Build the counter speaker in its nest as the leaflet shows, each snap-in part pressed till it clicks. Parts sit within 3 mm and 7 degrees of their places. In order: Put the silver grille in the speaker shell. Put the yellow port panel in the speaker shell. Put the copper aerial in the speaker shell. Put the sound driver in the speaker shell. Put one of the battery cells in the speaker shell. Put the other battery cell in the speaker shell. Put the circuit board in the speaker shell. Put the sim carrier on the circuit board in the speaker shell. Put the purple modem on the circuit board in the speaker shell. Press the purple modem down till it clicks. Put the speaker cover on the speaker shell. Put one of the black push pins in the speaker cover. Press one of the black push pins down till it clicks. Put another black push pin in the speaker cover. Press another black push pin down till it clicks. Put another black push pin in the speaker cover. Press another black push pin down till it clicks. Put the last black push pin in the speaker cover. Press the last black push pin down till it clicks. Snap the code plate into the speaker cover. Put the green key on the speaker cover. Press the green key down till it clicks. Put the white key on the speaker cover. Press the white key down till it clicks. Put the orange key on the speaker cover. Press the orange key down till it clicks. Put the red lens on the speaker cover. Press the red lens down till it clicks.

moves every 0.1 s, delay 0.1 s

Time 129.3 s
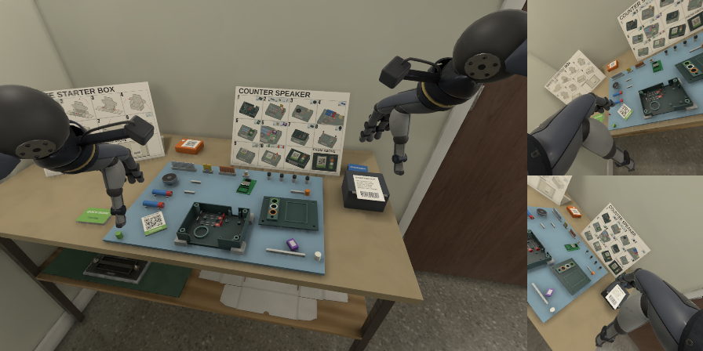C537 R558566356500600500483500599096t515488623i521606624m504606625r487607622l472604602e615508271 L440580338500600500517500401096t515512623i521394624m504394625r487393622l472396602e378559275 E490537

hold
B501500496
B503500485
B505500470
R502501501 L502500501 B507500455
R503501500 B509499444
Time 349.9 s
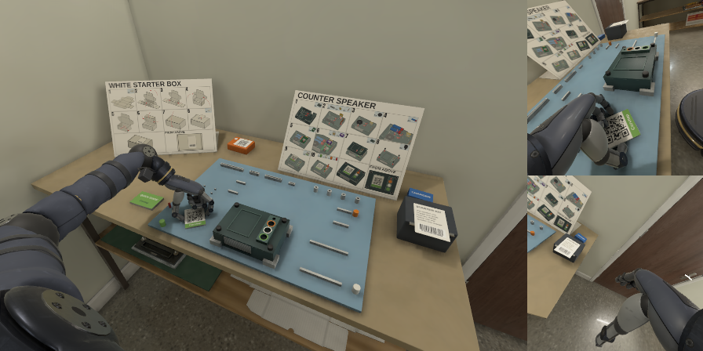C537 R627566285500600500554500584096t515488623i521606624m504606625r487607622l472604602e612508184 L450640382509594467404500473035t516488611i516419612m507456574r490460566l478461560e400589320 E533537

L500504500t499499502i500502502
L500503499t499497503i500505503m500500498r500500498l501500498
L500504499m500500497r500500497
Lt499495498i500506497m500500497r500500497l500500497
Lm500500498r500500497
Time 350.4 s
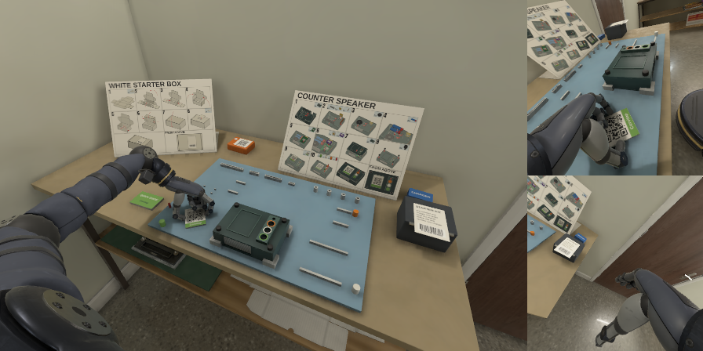C537 R627566285500600500554500584096t515488623i521606624m504606625r487607622l472604602e612508185 L450640382510594467404500473034t516487611i516420612m507456571r490460564l479461558e400589320 E533537

hold
hold
L500504500
hold
L500500500
L500497500
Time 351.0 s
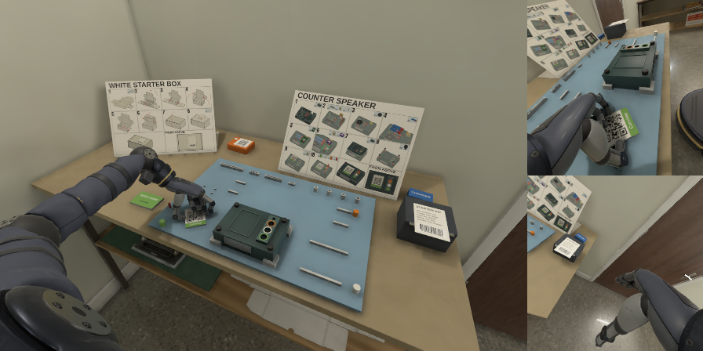C537 R627566285500600500554500584096t515488623i521606624m504606625r487607622l472604602e612508184 L450640382509594467404500473033t516486609i515420610m507456570r490460562l478461556e401589320 E533537

L500494500
L500492500
L500490500t500495499i501505499m500500498r500499499l501499499
L500489500t500494499i501506499
L503485498500503500500
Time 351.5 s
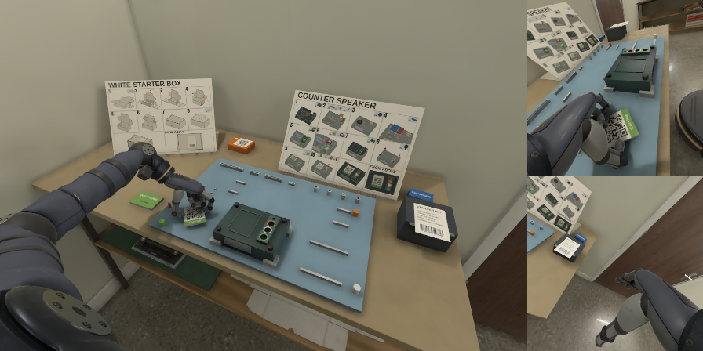C537 R627565285500600500554500584096t515488623i521606624m504606625r487607622l472604602e612508184 L450636382509594467404500473033t515486609i516421610m507456569r490459561l479460555e400587319 E533537

L508479497500506501500t501492499i501508499m500500498r500499498l500500498
L516475494501509501500
L524475490501512501500t501491499i501509498m500500497r500499498l500499498
L530478487500515502500
L532481487499516502500t500489498i501510497m500499498r499499498l500499499
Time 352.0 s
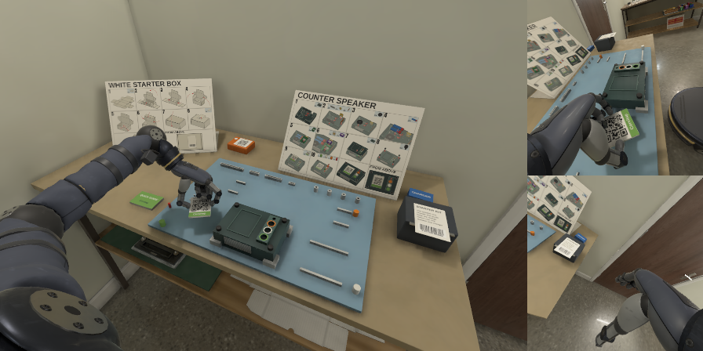C537 R627565285500600500554500584096t515488623i521606624m504606625r487607622l472604602e612508184 L460624377501594467400498492032t516486609i516421610m507456565r490458559l479459553e404587324 E533537

L534484486499516502500
L534488486499516502500
L534491486498516502500i502511497m500500499r500500498l500500499
L534494486498515501500e527504516
L532499487498515501500e524498515
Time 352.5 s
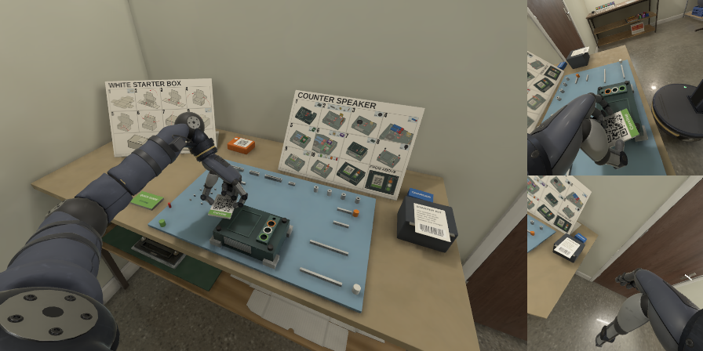C537 R627565285500600500554500584096t515488623i521606624m504606625r487607622l472604602e612508184 L478618370487593467403495523033t516486609i516421610m507455564r490457556l478458552e418590333 E533537

L528503488497514501500e523498513
L521510491497511501500e519500509
L513515495498508501500e512500505
L505515498e505501502
L500513499500501500500
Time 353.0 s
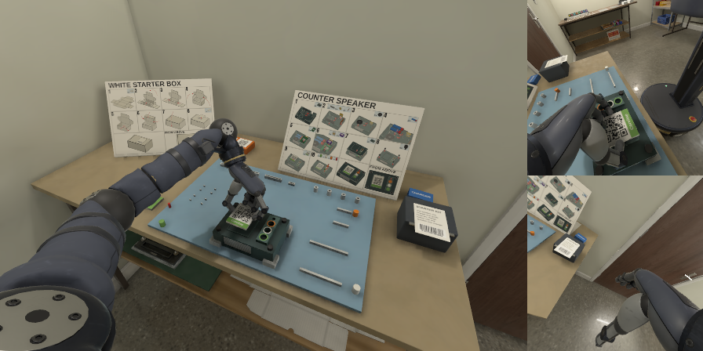C537 R627566285500600500554500584096t515488623i521606624m504606625r487607622l472604602e612508184 L488623366479592466409494541033t516486609i516421610m507455563r490457556l478458551e426590337 E533537

L499508499
hold
hold
hold
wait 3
L500500501499499500500
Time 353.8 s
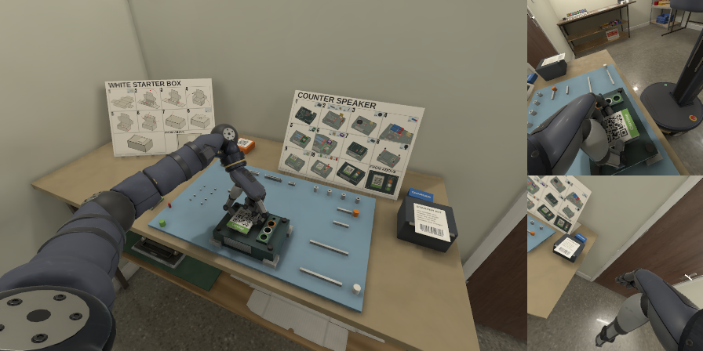C537 R627566285500600500554500584096t515488623i521606624m504606625r487607622l472604602e612508184 L488625366479592466409494541033t516486609i516421610m507455563r490457556l478458551e426591337 E533537

L501501502498499500500
L501503502498499500500t502489498i501511497m500500499r500499500
L500505501
L500504501
L502502502
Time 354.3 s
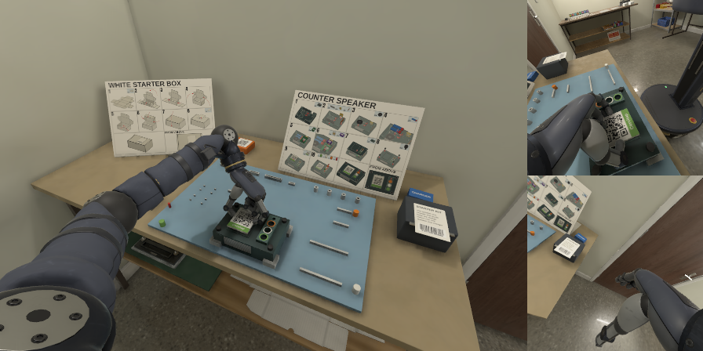C537 R627566285500600500554500584096t515488623i521606624m504606625r487607622l472604602e612508184 L488627366479591464408495540033t517486609i516421610m507455563r490457556l478458551e428591337 E533537

L503501501501500500500
L503501500502500499500
L501501499503500497500
L500501499503500496500
L500502499501500496500
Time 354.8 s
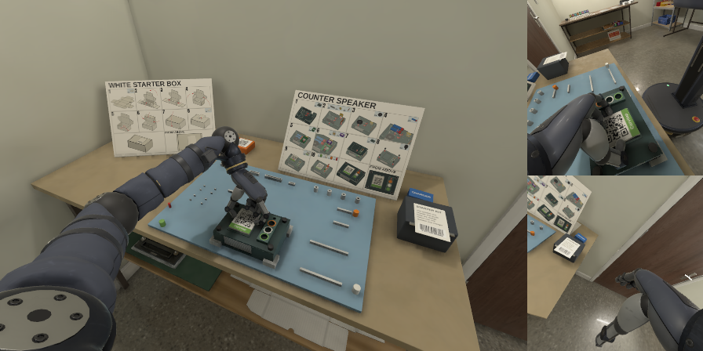C537 R627566285500600500554500584096t515488623i521606624m504606625r487607622l472604602e612508184 L489627367482592467408496540033t517486609i516421610m507455563r490457556l478458551e426592336 E533537

L499502499499500497500
hold
L499502500t499488497
hold
L499502500500500501500
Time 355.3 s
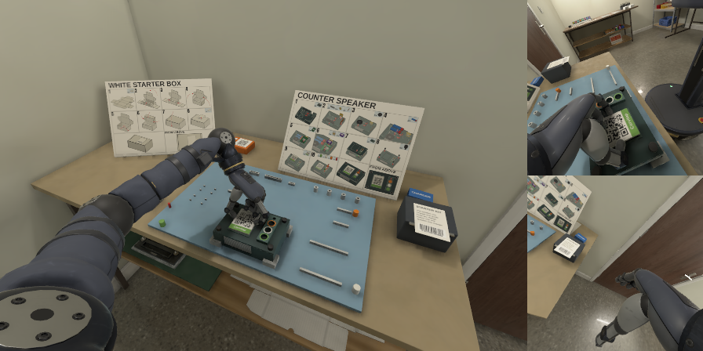C537 R627566285500600500554500584096t515488623i521606624m504606625r487607622l472604602e612508184 L489628367485593467408500540033t517486609i516421610m507455563r490457556l478458551e426592336 E533537

hold
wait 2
L499498500
L499495500
L499494500499502503500
L499495499498503506500
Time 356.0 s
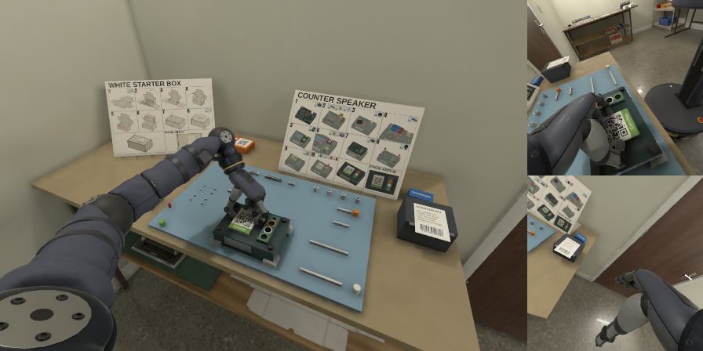C537 R627566285500600500554500584096t515488623i521606624m504606625r487607622l472604602e612508184 L488626367484593467408498540033t516486609i516421610m507455562r490457556l478458551e426591336 E533537

hold
L501499500
hold
hold
hold
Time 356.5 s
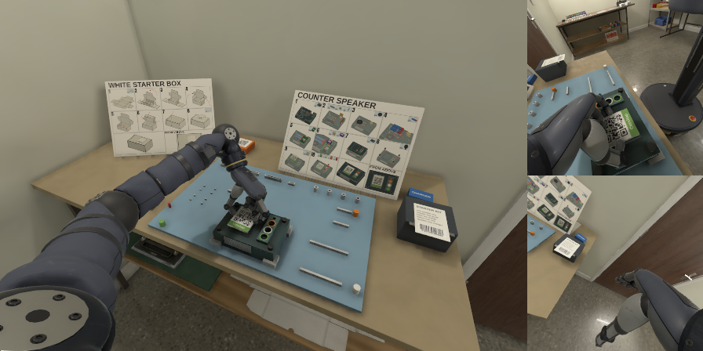C537 R627565285500600500554500584096t515488623i521606624m504606625r487607622l472604602e612508184 L488625366479591465409495542033t516486609i516421610m507455562r490457556l478458551e428591337 E533537

hold
hold
L499503500499500500500
L499506500498499500500
L500505501
L502502503
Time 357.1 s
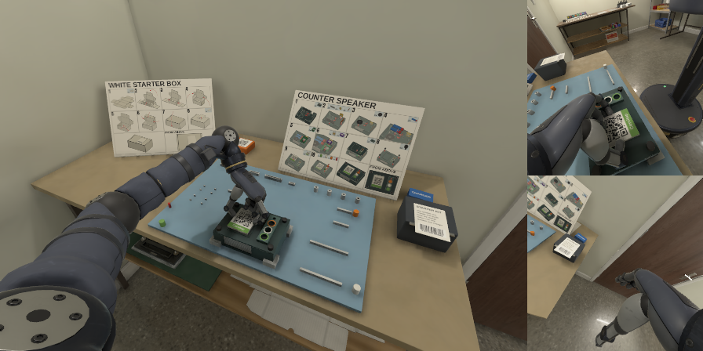C537 R627566285500600500554500584096t515488623i521606624m504606625r487607622l472604602e612508184 L488627366479591463409496541033t516486609i516421610m507455562r490457556l478458551e428592337 E533537

L503500501501500500500
L503500499502500499500
L501501499502500497500
L500501499502500496500
L500502499501500496500
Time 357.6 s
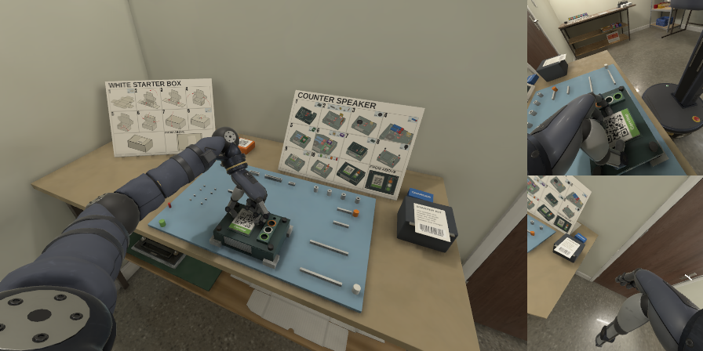C537 R627565285500600500554500584096t515488623i521606624m504606625r487607622l472604602e612508184 L489628367482592466409498541033t516486609i516421610m507455562r490457556l478458551e427592337 E533537

L499502499
hold
L499501500
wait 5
Lt500494499i501505499
Lt500501500i500501500
Lt500502502i500499502
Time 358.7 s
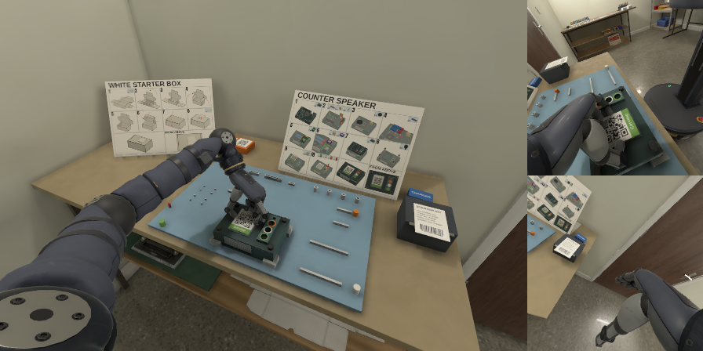C537 R627566285500600500554500584096t515488623i521606624m504606625r487607622l472604602e612508184 L489628367484593466409500541033t516486609i516421610m507455562r490457556l478458551e426592336 E533537

Lt499503504i499497505
Lt499503505i500496506
Li500497505
Lt499502503i500496504
Lt498503502i499495503
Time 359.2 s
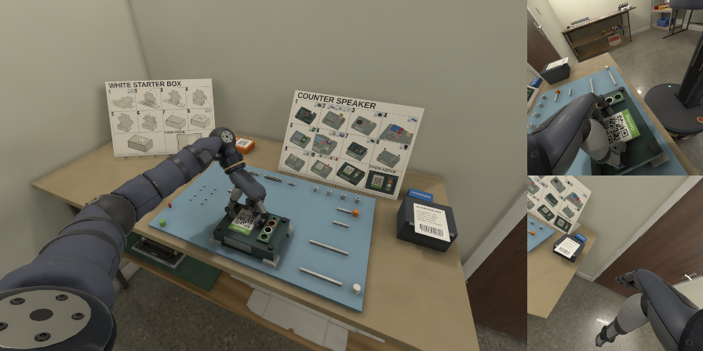C537 R627566285500600500554500584096t515488623i521606624m504606625r487607622l472604602e612508185 L489627367485593467409500541036t515489614i516420615m507455562r490457556l478458551e427592337 E533537

L499501499t500502501
L499494499t501501500i499494502
L500490499504501499500
L500488498513501494500i500500499m500501505r500502503l500501501
L499491497518500492500m500501506r500501503l501502505
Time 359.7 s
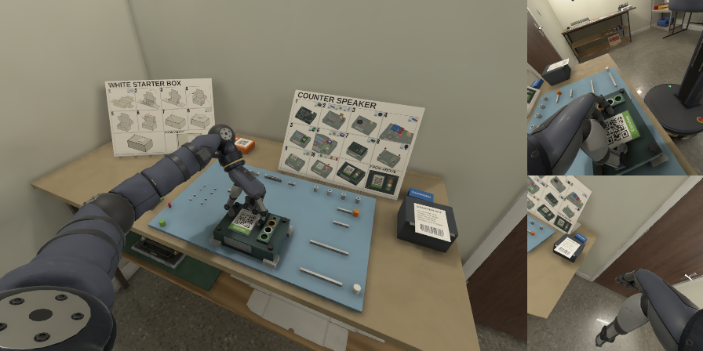C537 R627566285500600500554500584096t515488623i521606624m504606625r487607622l472604602e612508184 L489624367486595471409500542041t516491615i515414618m507455563r490457556l478458551e422591335 E533537

L498493498517499492500i500501499m500500507r500502506l500501504
L498496499514500493500t499500500m500500506r500501504l500501502
L500498500511500494500m500500505l500500502e481492491
L501499500507500496500r500500502
Lr500500502
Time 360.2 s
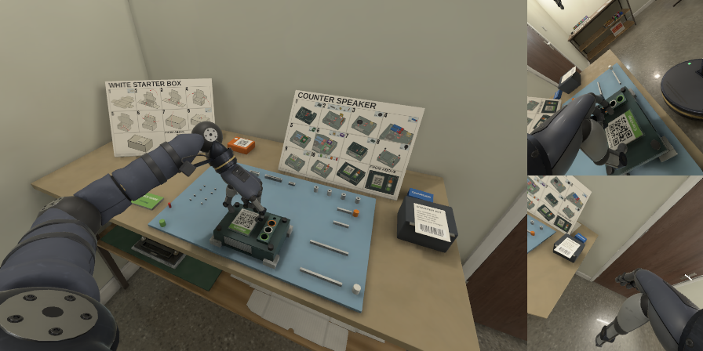C537 R627565285500600500554500584096t515488623i521606624m504606625r487607622l472604602e612508184 L489622367499600498409500541040t515491615i515415617m507456573r490459562l478460556e411587330 E533537

L499500500501500500500r500500502l501500502
L499500500m500500501r500500502
hold
Ll500500501
hold
Ll500501501
hold
Lt501491491i501508491
Lt502488491i502512491
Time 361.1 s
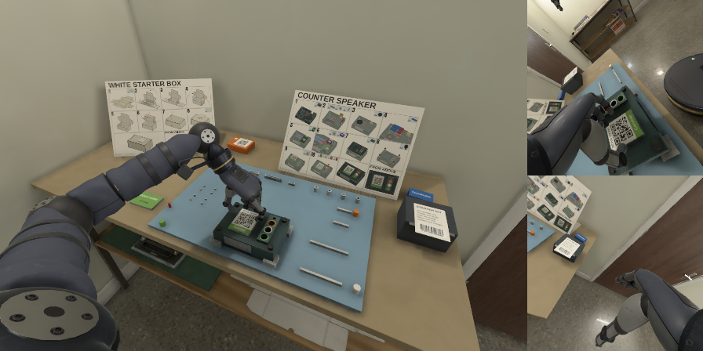C537 R627565285500600500554500584096t515488623i521606624m504606625r487607622l472604602e612508184 L489621367499600500409499542039t515490615i515416616m507456574r490459566l478461560e411587329 E533537

Lt502489493i502510493
Lt501497499i500500498
Lt500496498i500505498m500500499r500500499l501499499
Lt500500499i500504500m499500500r500501501l501500500
Lt500499500
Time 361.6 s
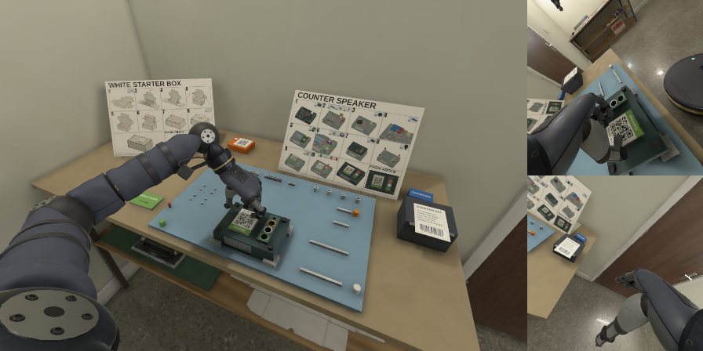C537 R627565285500600500554500584096t515488623i521606624m504606625r487607622l472604602e612508184 L489621367499600500409499542020t517477606i517429607m507456574r490459565l479461559e411587329 E533537

hold
Lt500492498i501508497m500500498r500499498l500500498
Lt500498500i500500501m501500500r500499500l500499500
L501506500t500497499i500503499m501500500r500500499l500500499
L502518501t500503501i499496501m500500501r500500501l500500501
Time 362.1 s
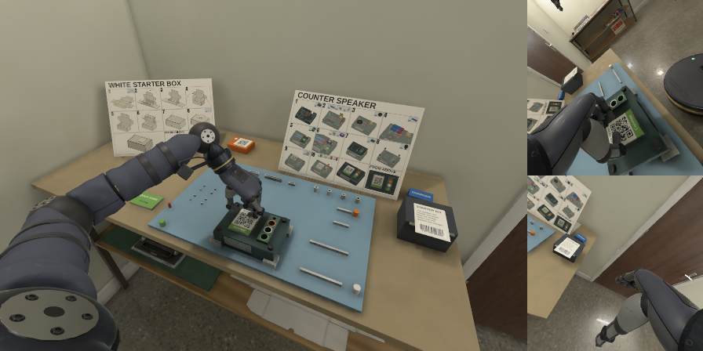C537 R627565285500600500554500584096t515488623i521606624m504606625r487607622l472604602e612508184 L489622367499600500409499541014t517474606i517433607m507457574r490460566l479461559e411588329 E533537

L502522501500500499500
L500515501
L499508501
L499508500
L498511501
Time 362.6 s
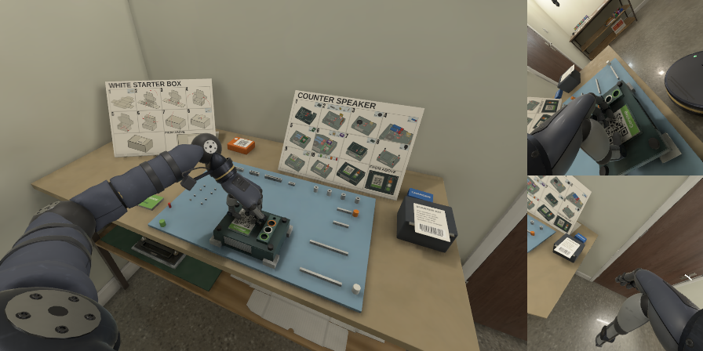C537 R627565285500600500554500584096t515488623i521606624m504606625r487607622l472604602e612508185 L489629368501600501409501541017t517476605i517431606m506457574r490460566l479461560e411590329 E533537

L498514501i499499502
L498516501
Lt500497501i500503501m500500499r500500499l500500499
Lt501493500i501507500m500500497r500500497l500500497
Lt501490499i501510498l501500497
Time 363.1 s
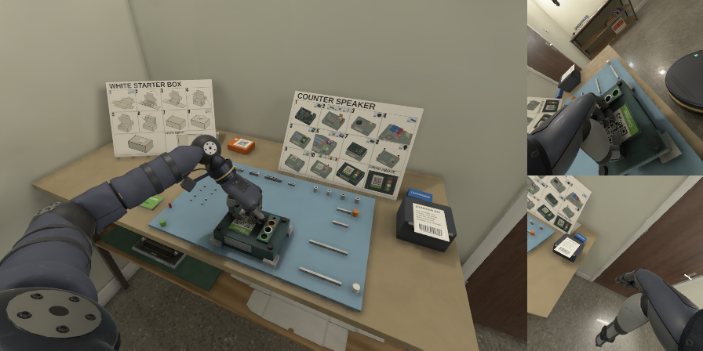C537 R627566286500600500554500584096t515488623i521606624m504606625r487607622l472604602e612508185 L489629369501600501409501541015t517474604i517431605m506456573r490460565l479461558e411590329 E533537

Lm500500497r500500497
L498510500t501494500i501505500
L500503499t500502503i499498503m500500501r500500501l500500501
L501498499t500509504i498492504m500500502r500500502l500500502
L501494499t500510503i498490504m500500502
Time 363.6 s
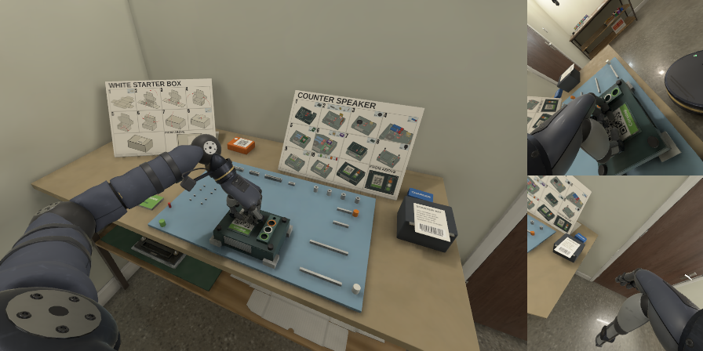C537 R627565285500600500554500584096t515488623i521606624m504606625r487607622l472604602e612508184 L489629368500600500409500541009t517470605i518436605m506457571r490460564l479461558e411590328 E533537

L500489499t500510502i499491502m500500502r500500502l500500502
L500485499t500505501i499496501m500500503
L501482501t500501500i500499500
L501480502
L501481502i500501500
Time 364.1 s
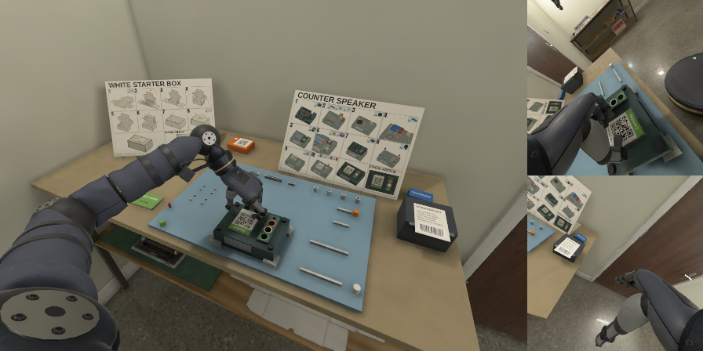C537 R627565285500600500554500584096t515488623i521606624m504606625r487607622l472604602e612508184 L490621368500600500409500541021t517478606i517427608m506457574r490460566l479461559e412588330 E533537

L501484502
L501490502
L501496501
hold
hold
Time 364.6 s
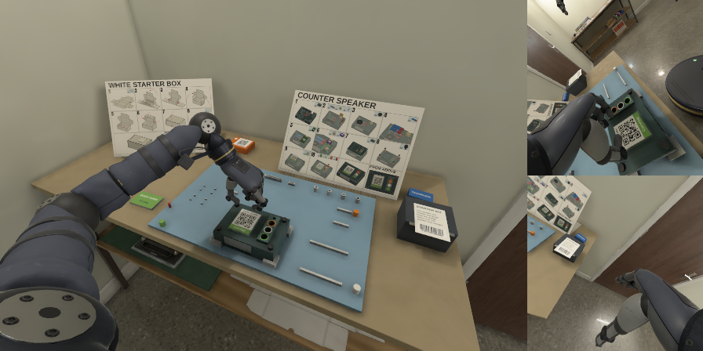C537 R627565285500600500554500584096t515488623i521606624m504606625r487607622l472604602e612508184 L490616369500600500409500541021t517478606i517428608m506457574r490460566l479461559e413587331 E533537

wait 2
Lt500500501i500499502
Lt501505508i499492510
Lt503517516i498480516
Lt500527516i499474513
Lt498526508i500481505
Lt497516500i501490499
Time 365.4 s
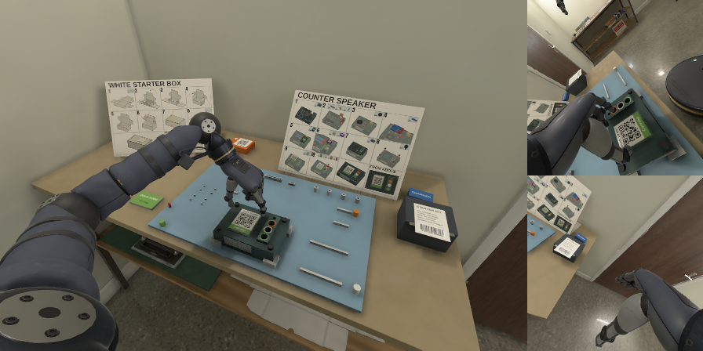C537 R627565285500600500554500584096t515488623i521606624m504606625r487607622l472604602e612508184 L490616369500600500409500541062t517505625i515400625m506457574r490460566l479461559e413587331 E533537

Lt498507498i501495499
Li500496499
hold
hold
L490500502t500487502i500508502
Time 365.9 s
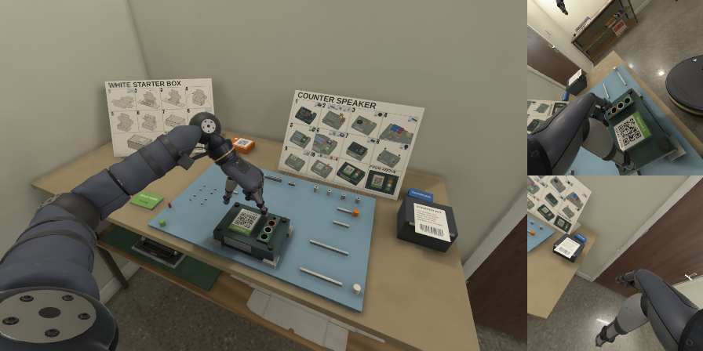C537 R627565285500600500554500584096t515488623i521606624m504606625r487607622l472604602e612508184 L490616369500600500409500541071t515512623i515395624m506457574r490460566l479461559e413587331 E533537

L478500503t500483502i500512502
L467501504i500512501
L460501505t500491500
L454501505t499491499i500502498
L451501505t500490499i500506499
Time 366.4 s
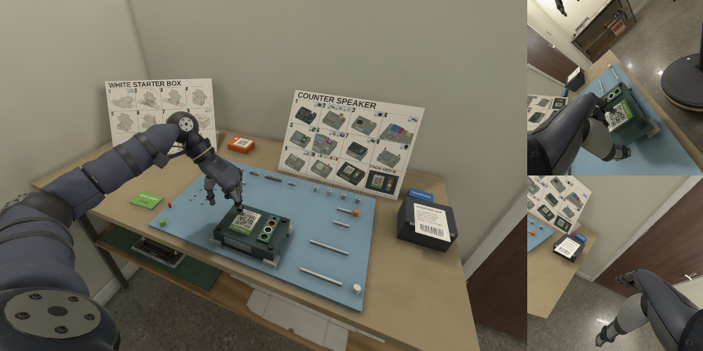C537 R627565285500600500554500584096t515488623i521606624m504606625r487607622l472604602e612508184 L471616371500600500409500541043t515492625i515410626m506457574r490460566l479461559e402580325 E533537

L450501506t500490500i500510500
L450502506t500490500i500511500
L451503506499499501500t500491500i500511500
L452504506t500492500i500512500
L456506505t500498499i500505499
